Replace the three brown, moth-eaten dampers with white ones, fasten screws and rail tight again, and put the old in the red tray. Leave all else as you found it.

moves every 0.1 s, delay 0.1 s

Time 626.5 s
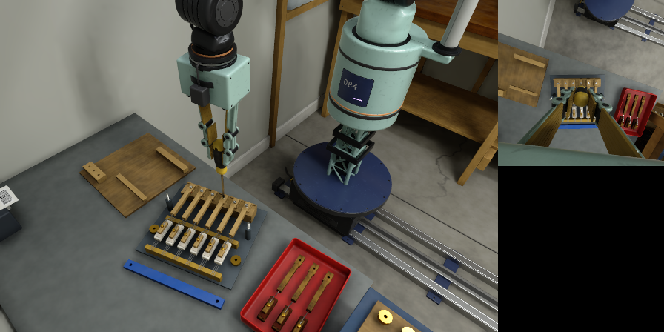C546 R483641397501600500586499449031e538471458

R500496500
R499493500500495501500
R499494500500480500500
R500498499500466500500
R500500499500460500500
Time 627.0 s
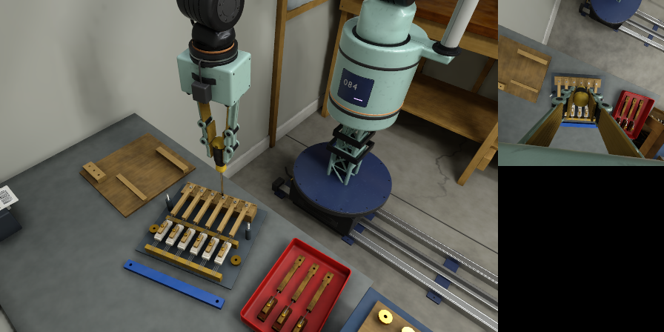C546 R483639397500600500590500455031e539470458

R500500500500460500500
R499500500500461500500
R499500500500461500500
R500499500500461500500
R500500500500460500500
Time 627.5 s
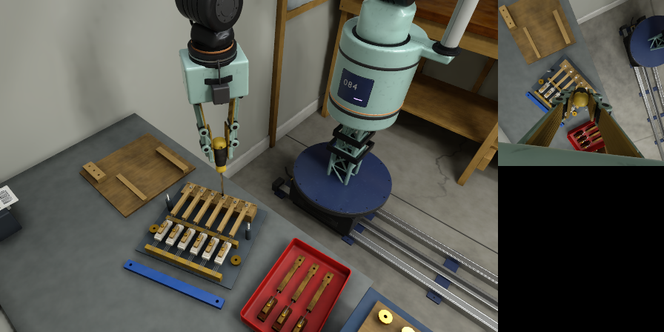C546 R483639397500600500593500536031e538470458

R500500499500460500500
R500500499500460500500
R500499500500460500500
R500500500500461500500
R500500500500460500500
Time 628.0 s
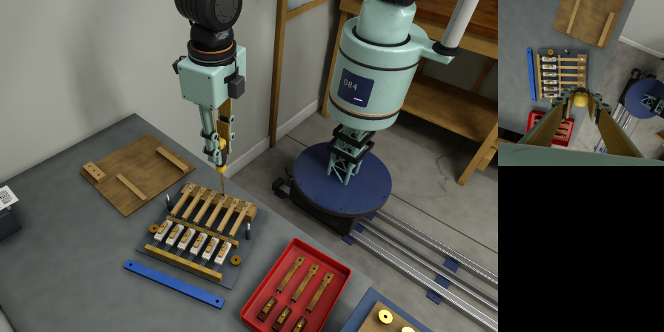C546 R483639397500600500541500591031e538470458

R500500500500460501500
R501499500500460501500
R501499499500460500500
R500500499501461500500
R500500500500461500500
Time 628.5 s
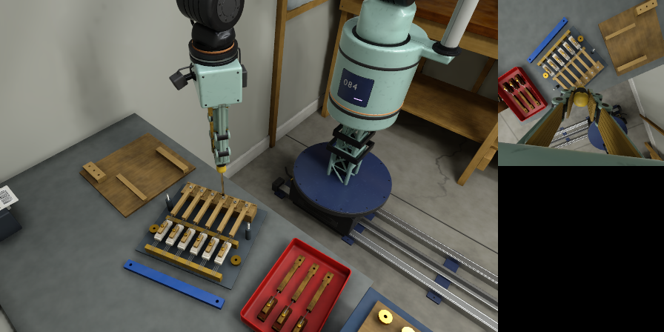C546 R483639397500600500465500594031e539470458

R500500500500460500500
R500500501500460500500
R501500500500460500500
R501500500500461500500
R500499500500460500500
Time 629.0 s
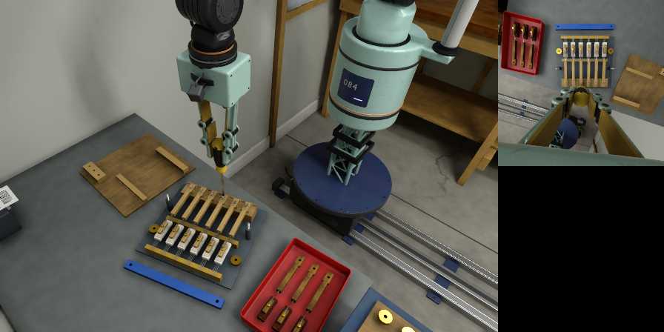C546 R483639397500600500410500543031e538470458

R500500500500460500500
R500500500500460500500
R500500500500461500500
R500500500500460500500
R501499501500460500500
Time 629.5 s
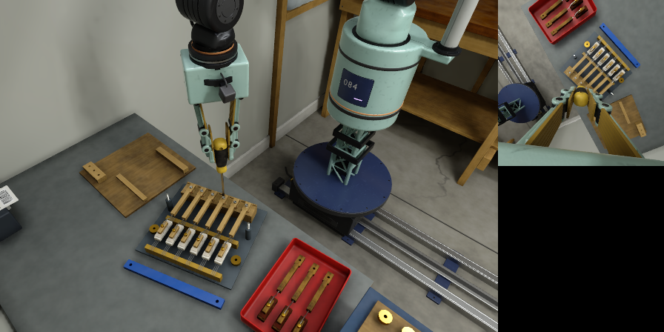C546 R483639397500600500405500468031e538470458

R501499501500461500500
R500500500500461500500
R499500500500460500500
R500500500500466500500
R500499501500482500500
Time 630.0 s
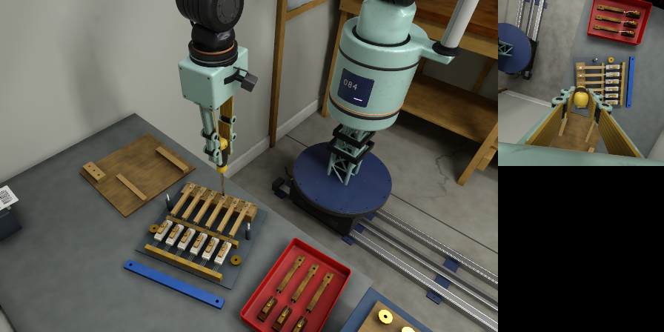C546 R483639397500600500454500411031e539470458

hold
R500500500
hold
hold
R501502500
R501504500500499501500
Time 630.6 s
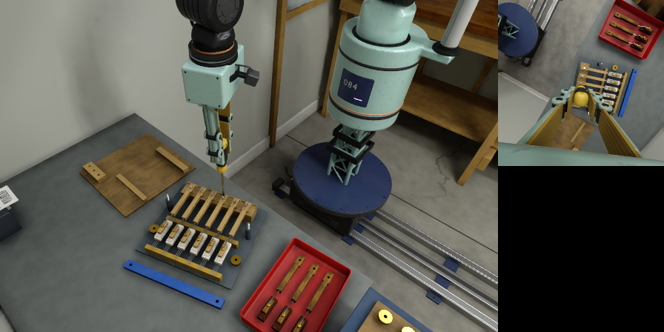C546 R483639397500600500469500405031e539470458

R500506500
R500505500500506500500
R500503500500523500500
R500503500500536500500
R501502500500539500500
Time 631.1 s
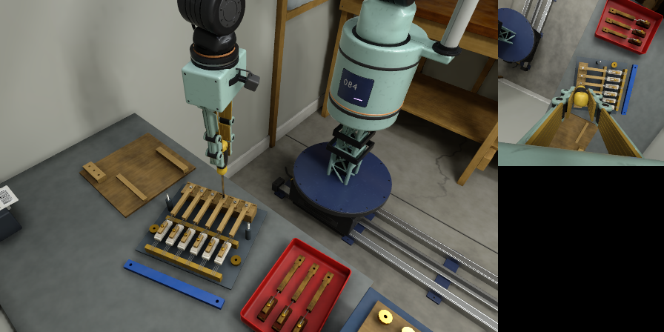C546 R483641397500600500462500408031e538471457

R500502500500540500500
R500502500500540500500
R500502500500540499500
R500502500500540499500
R500502500500540500500
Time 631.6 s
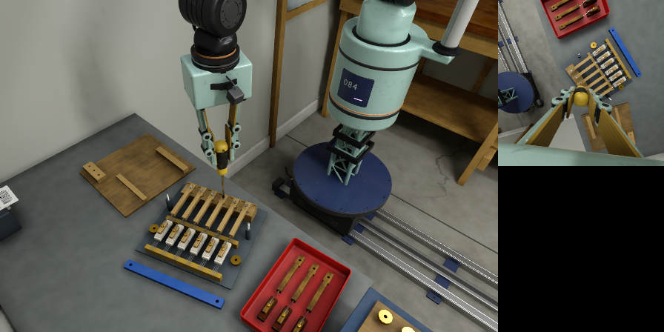C546 R483641397499600500406499467031e538471457

R500502499500540500500
R500502499500540499500
R500502500499540499500
R500502500499540500500
R500502500499540500500
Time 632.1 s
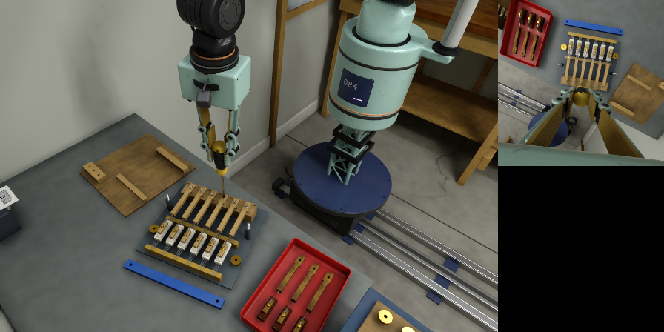C546 R483641396500600501409499542031e538471456

R499502499500540499500
R499502500499540499500
R500502500499540500500
R500502500499540500500
R500502500499540500500
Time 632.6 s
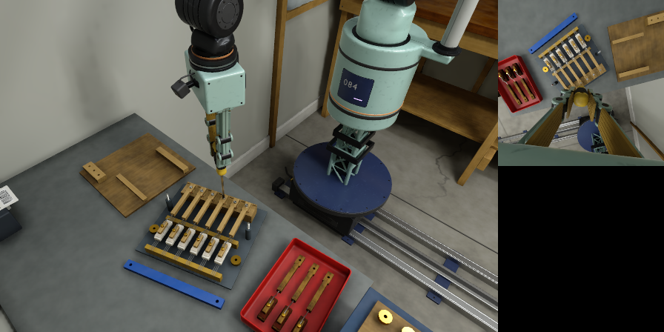C546 R483641397500600501465499594031e538472456

R499502500499540500500
R500502500499540500500
R499502500499540500500
R500502500499540500500
R500502501499541501500
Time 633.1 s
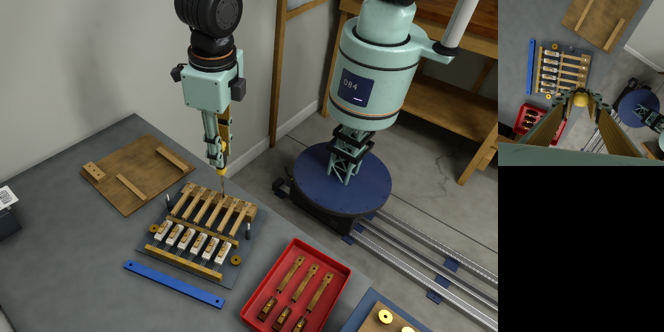C546 R483641397500600501540499592031e538472456

R500502500499540501500
R500502500499540500500
R499502500499540500500
R500502501499540501500
R500502501499540501500
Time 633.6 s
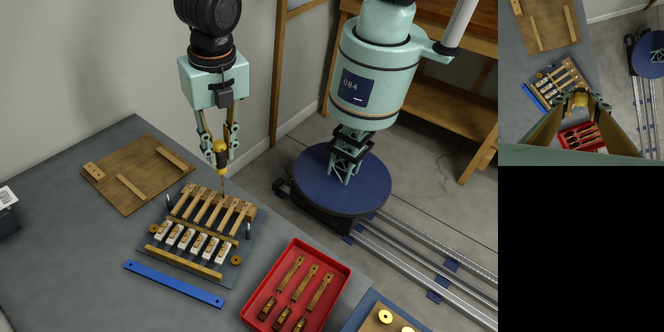C546 R483641397501600501593499537031e537472457

R500502500500540500500
R499502499500540500500
R500502500500540501500
R500502501500532501500
R500502500500516501500
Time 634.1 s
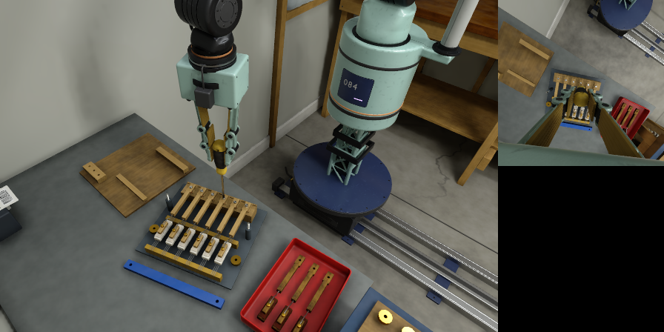C546 R483641397500600500592500462031e538471457

hold
hold
R499502500500500500500
hold
hold
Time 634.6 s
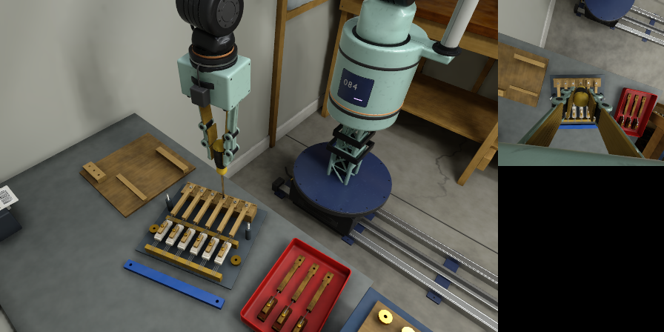C546 R483641397501600500586500449031e538471457

R500497500
R500493500500497501500
R500493500500483501500
R500497500500467500500
R499501499500461500500
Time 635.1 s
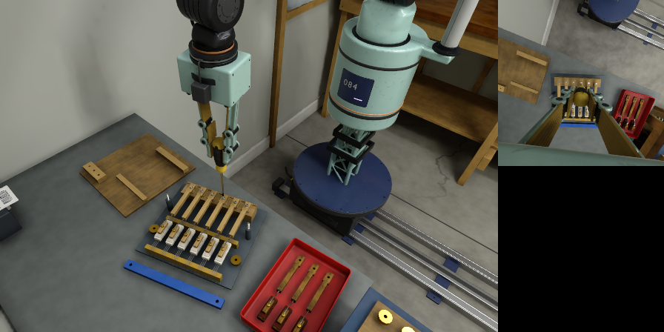C546 R483639397500600500588500453031e539470458

R499500499500460500500
R499500499500461500500
R500499500500461500500
R500500500500461500500
R500499500500460500500
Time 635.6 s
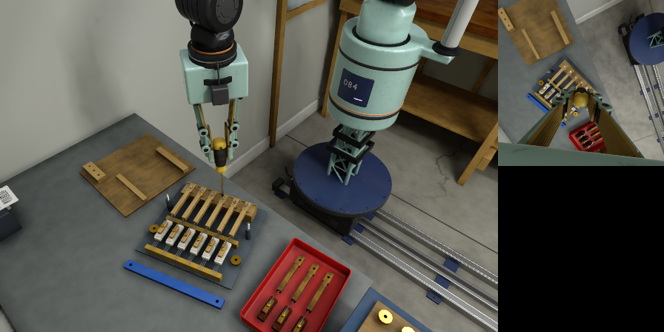C546 R483639397500600500597500526031e538470458

R500500499500460500500
R500500499500460500500
R500500499500461500500
R500500500500460500500
R500500500500460500500
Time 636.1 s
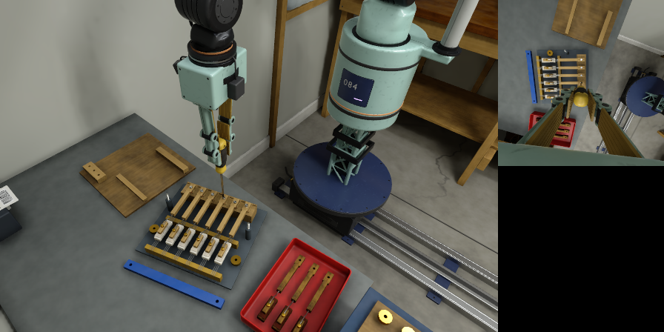C546 R483639397500600500551500586031e538470458

R501500500500460500500
R501500500500461500500
R501499500500461500500
R500499500500460500500
R500500500500460501500
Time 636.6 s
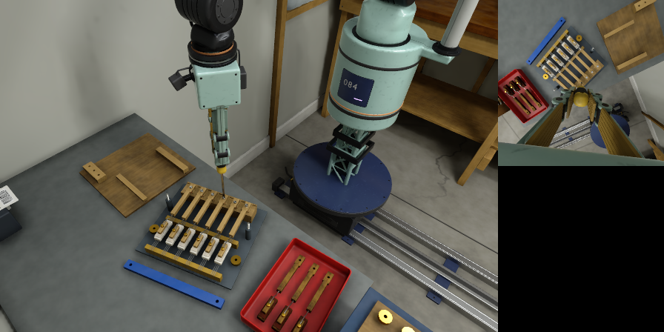C546 R483639396500600500469500595031e538470458

R501500500500460501500
R501499500500460500500
R500499500501461500500
R500500500501461500500
R501500500500460500500
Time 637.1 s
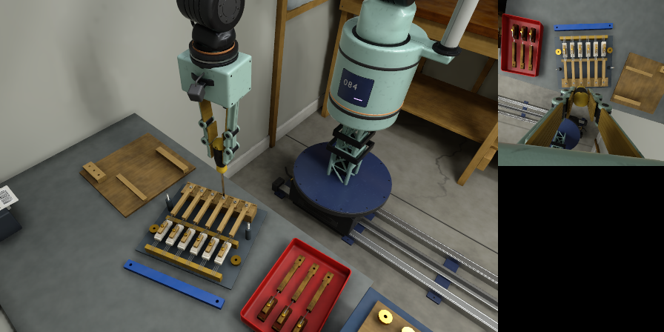C546 R483639397500600500411500546031e539470458

R501500501500460500500
R500500501500461500500
R500500500500461500500
R500500500500460500500
R500500500500460500500
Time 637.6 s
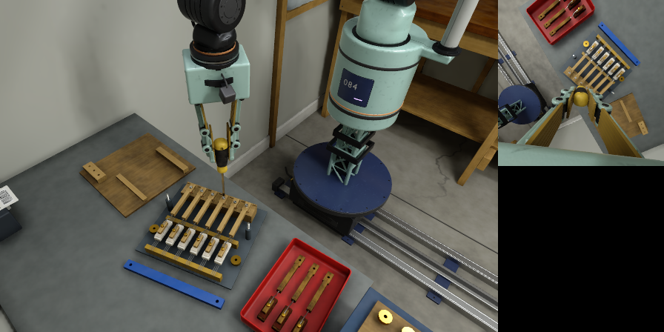C546 R484639397500600500404500471031e539470458

R500499501500460500500
R500499501500460500500
R500500501500460500500
R499500500500465500500
R500500500500479500500
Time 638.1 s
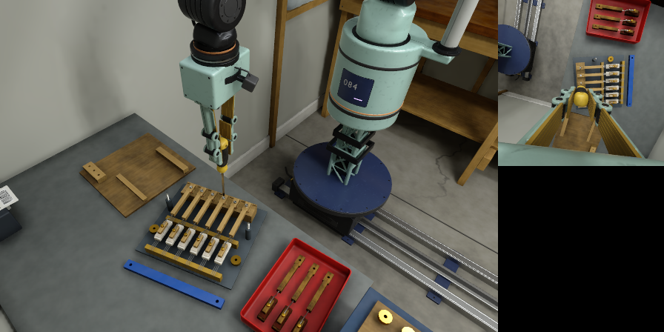C546 R484639397500600500452500412031e539470458

hold
R500500500
R500499500500500500500
hold
R500500500
R499502500
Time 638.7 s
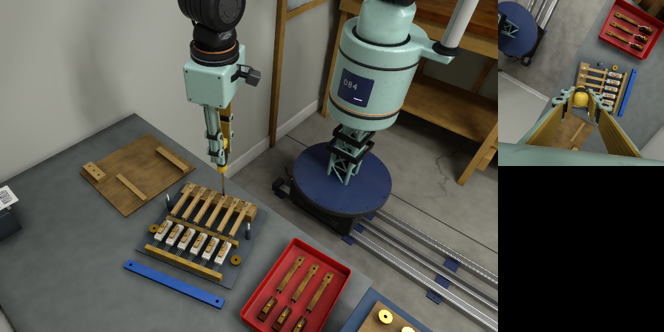C546 R484639397500600500469500405031e539470458

R499504500
R499505500
R500505500500504500500
R500503500500518500500
R500503500500533500500
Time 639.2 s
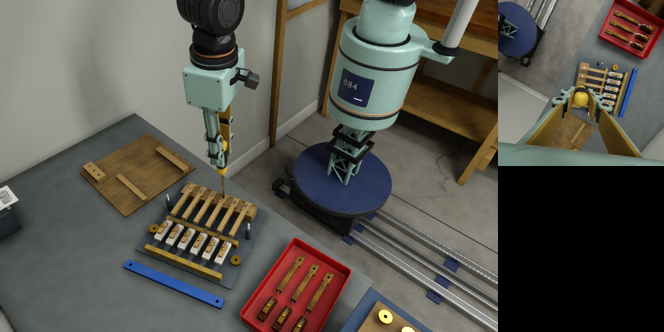C546 R483641397500600500467500406031e538471457

R500502500500539500500
R501502500500540500500
R501502500500540500500
R500502500500541500500
R500502500500540499500
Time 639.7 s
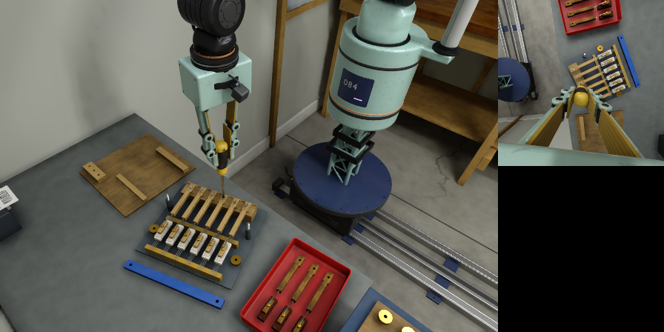C546 R483641397499600500413500450031e538471457

R500502499500540499500
R500502500500540500500
R500502500500540500500
R500502500499540500500
R500502500499540500500
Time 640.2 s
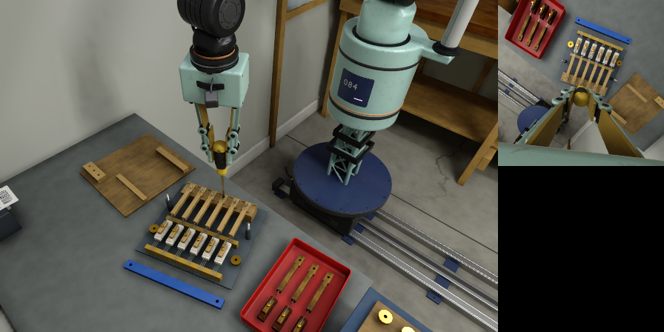C546 R483641397500600500403500525031e538471457

R500502499500540500500
R499502499500540500500
R499502500499541500500
R499502501499541500500
R500502500499540500500
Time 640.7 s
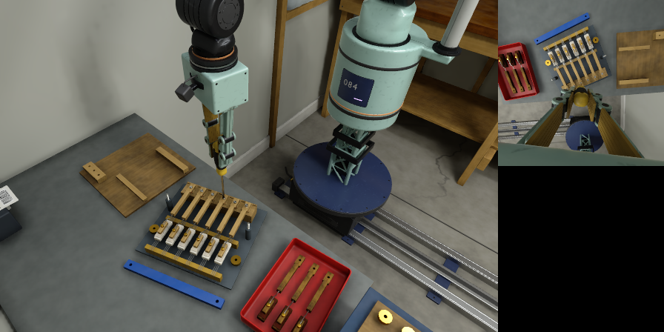C546 R483641397500600501448499585031e538472457

R500502500500540501500
R500502500500540501500
R499502500499540500500
R499502500499540500500
R500502500499540501500
